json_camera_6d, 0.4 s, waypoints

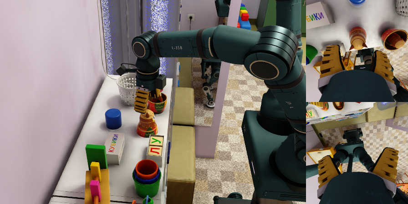R 195 -355 961, -1 82 58, 10 -57 81, 87. L -17 0 966, -1 82 57, 43 -52 74, 68. Camera 679, 1 -82 -58
{"right": {"position": [0.195, -0.355, 0.961], "rotation": [-0.995, -0.064, 0.078, 0.101, -0.572, 0.814], "gripper": 0.087}, "left": {"position": [-0.017, 0.000, 0.966], "rotation": [-0.903, -0.250, 0.350, 0.430, -0.515, 0.741], "gripper": 0.068}}

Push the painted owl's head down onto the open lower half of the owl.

{"right": {"position": [0.196, -0.355, 0.961], "rotation": [-0.995, -0.064, 0.078, 0.101, -0.572, 0.814], "gripper": 0.087}, "left": {"position": [-0.021, 0.001, 0.972], "rotation": [-0.902, -0.254, 0.348, 0.431, -0.516, 0.741], "gripper": 0.067}}
